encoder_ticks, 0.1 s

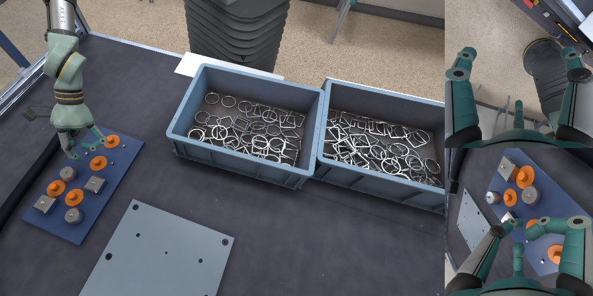R joints 21 116 -63 79 -83 27 26, 275 -853 87, 37 -50 -78, -44 64 -62, 10, tips 0 1 146, 17 9 108, -17 9 108. L joints 120 25 -94 89 -106 123 -68, 480 107 258, 0 0 -100, 0 -100 0, 142, tips 0 82 147, 71 -41 147, -71 -41 147. Torso joints 261. Base. Camera 755 -760 666, -36 33 -87, 67 74 0
2282,3366,1337,2952,1102,2359,2349,10,0,1,146,17,9,108,-17,9,108,3416,2333,979,3058,847,3451,1277,142,0,82,147,71,-41,147,-71,-41,147,261,0,0,2048

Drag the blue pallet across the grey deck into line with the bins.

2159,3287,1526,2825,1039,2484,2340,10,0,0,147,17,9,108,-17,9,108,3416,2334,979,3060,847,3451,1278,142,0,82,147,71,-41,147,-71,-41,147,261,0,0,2048
